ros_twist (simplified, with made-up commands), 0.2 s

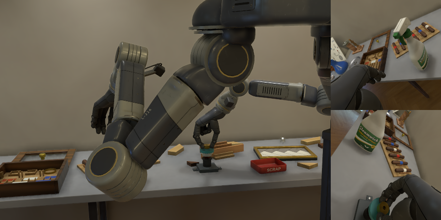R 508 -141 93, -1 0 -100, 77 64 -1, 16, tips 15 30 124, 24 61 126, 6 61 125, -10 41 58, -21 40 53. L 429 259 225, 0 0 -100, -100 0 0, 96, tips 15 12 123, 21 -106 124, 4 -106 125, -13 -107 122, -28 -104 102. Base. Camera -469 762 487, 79 -58 -20, -60 -80 -3

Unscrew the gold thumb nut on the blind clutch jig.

right_twist: {linear: {x: 0.000, y: 0.000, z: 0.000}, angular: {x: 0.03, y: -0.01, z: 1.70}}
right_gripper: {position: 0.002}
right_thumb: {thumb_x: 0.000, thumb_y: 0.000, thumb_z: 0.000}
right_index: {index_x: 0.000, index_y: 0.000, index_z: 0.000}
right_middle: {middle_x: 0.000, middle_y: 0.000, middle_z: 0.000}
right_ring: {ring_x: 0.000, ring_y: 0.003, ring_z: -0.007}
right_little: {little_x: -0.002, little_y: 0.005, little_z: -0.003}
left_twist: {linear: {x: 0.000, y: 0.000, z: 0.000}, angular: {x: 0.00, y: 0.00, z: 0.00}}
left_gripper: {position: 0.096}
left_thumb: {thumb_x: 0.000, thumb_y: 0.000, thumb_z: 0.000}
left_index: {index_x: 0.000, index_y: 0.000, index_z: 0.000}
left_middle: {middle_x: 0.000, middle_y: 0.000, middle_z: 0.000}
left_ring: {ring_x: 0.000, ring_y: 0.000, ring_z: 0.000}
left_little: {little_x: 0.000, little_y: 0.000, little_z: 0.000}
cmd_vel: {linear: {x: 0.000, y: 0.000}, angular: {z: 0.00}}
